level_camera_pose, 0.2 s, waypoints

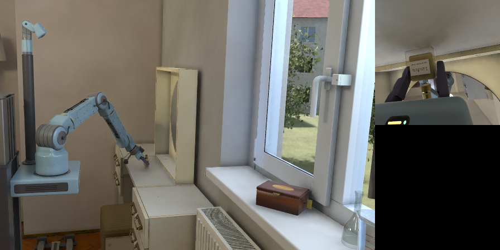R -240 623 2309, 68 71 18, -25 1 97, 49. Base. Camera 1396, 1 16 99, 100 -3 0
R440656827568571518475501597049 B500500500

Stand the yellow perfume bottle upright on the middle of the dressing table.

R440658827569571517476501597038 B500501500
